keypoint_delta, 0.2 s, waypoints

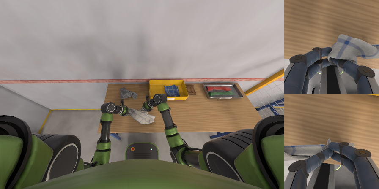R 40 780 329, -6 99 14, 97 3 23, 0, tips 0 -6 142, 12 3 144, -12 5 144. L -132 773 289, 6 98 17, 99 -7 9, 0, tips 0 6 141, 12 -7 144, -12 -5 144. Base. Head 0 58. Camera 978, 0 85 53, 100 0 0

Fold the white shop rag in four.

R513463494501499506502499503t500521487i500485491m500483491 L499463507499501500500501495t500479488i500517491m500516492 B500500500
